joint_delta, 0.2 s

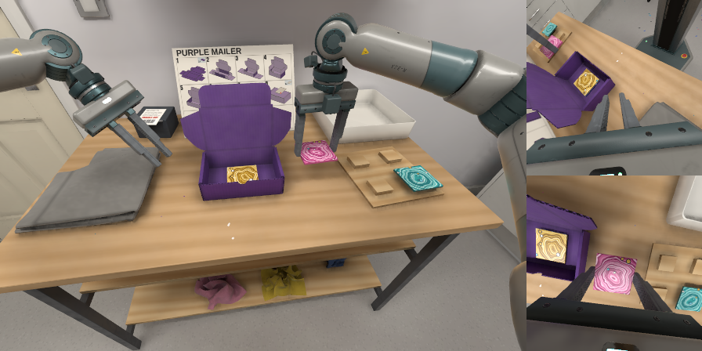R joints 98 41 -83 101 -82 101 -121, 603 -228 108, 0 -1 -100, 4 -100 1, 89. L joints 109 43 -106 89 -42 77 -97, 598 163 129, -23 -53 -81, -73 65 -22, 25. Torso joints 529. Base. Camera 138 -13 461, 73 -11 -67, -16 -99 0

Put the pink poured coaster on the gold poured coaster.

R504423492488507481582490 L500500500501500499500500
